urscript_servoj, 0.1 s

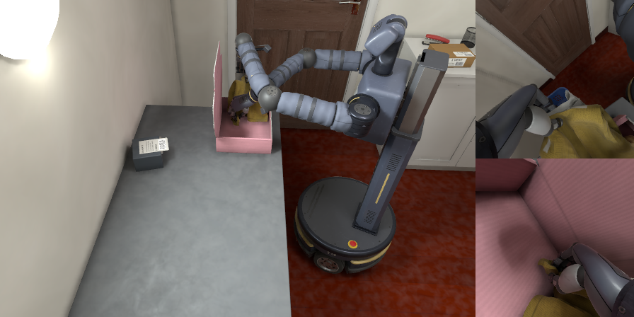R joints 86 -9 -89 71 46 -75 46, 585 170 824, 20 -24 -95, 83 55 3, 1, tips 15 41 122, 21 56 125, 4 58 125, -12 54 122, -28 56 110. L joints 95 14 -76 62 97 -84 -23, 612 19 937, -8 21 -97, -31 92 22, 2, tips 15 -33 125, 21 -50 125, 3 -50 127, -13 -47 122, -28 -49 109. Torso joints 533. Base. Camera 6 1375 1879, 31 -64 -70, -90 -44 1
servoj([1.5052, -0.1537, -1.5593, 1.2375, 0.8024, -1.3109, 0.8026]) # right
rq_move(253) # right
set_thumb([0.015, 0.041, 0.122]) # right
set_index([0.021, 0.056, 0.125]) # right
set_middle([0.004, 0.058, 0.125]) # right
set_ring([-0.012, 0.054, 0.122]) # right
set_little([-0.028, 0.056, 0.110]) # right
servoj([1.6576, 0.2484, -1.3223, 1.0802, 1.6857, -1.4617, -0.3936]) # left
rq_move(250) # left
set_thumb([0.015, -0.033, 0.125]) # left
set_index([0.021, -0.050, 0.125]) # left
set_middle([0.003, -0.050, 0.127]) # left
set_ring([-0.013, -0.047, 0.122]) # left
set_little([-0.028, -0.049, 0.109]) # left
set_torso([0.533])
set_base([0.000, 0.000, 0.0000])

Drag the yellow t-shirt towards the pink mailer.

servoj([1.5080, -0.1412, -1.5622, 1.2801, 0.7765, -1.3189, 0.8367]) # right
rq_move(255) # right
set_thumb([0.016, 0.052, 0.119]) # right
set_index([0.021, 0.048, 0.123]) # right
set_middle([0.004, 0.055, 0.123]) # right
set_ring([-0.012, 0.053, 0.122]) # right
set_little([-0.028, 0.056, 0.109]) # right
rq_move(255) # left
set_thumb([0.018, -0.058, 0.116]) # left
set_index([0.020, -0.038, 0.120]) # left
set_middle([0.005, -0.043, 0.123]) # left
set_little([-0.028, -0.050, 0.109]) # left
set_base([0.000, 0.000, 0.0001])
